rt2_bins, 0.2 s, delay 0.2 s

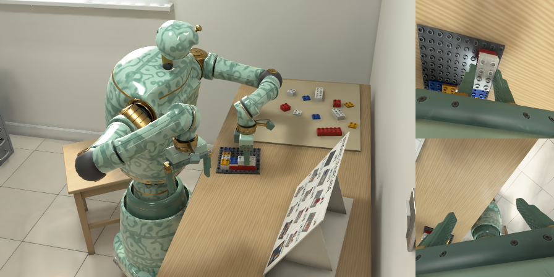R 403 -411 234, 1 0 -100, -55 -83 -1, 110. L 430 -19 49, 0 -1 -100, 32 -95 1, 31. Base. Camera 971 -1417 1144, -37 74 -56, 91 42 -5

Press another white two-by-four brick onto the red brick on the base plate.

0 128 128 128 128 128 128 0 128 128 126 128 128 128 209 128 128 128
